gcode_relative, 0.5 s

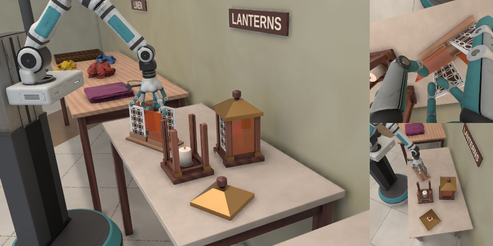R 558 81 200, 2 0 -100, 52 86 1, 24, tips 0 -21 132, 112 -36 130, 11 16 132, -11 16 132, -111 -36 130. Base. Camera 1069 -1438 730, -22 91 -36, 98 21 -7

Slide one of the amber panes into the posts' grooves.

G91 G1 X-1.9 Y1.0 Z-5.6 A-0.5 B0.9 C0.3 S23.1
M100 (thumb) 0.0 1.6 1.1
M100 (index) 0.2 -0.6 -1.4
M100 (ring) 0.2 -1.5 0.3
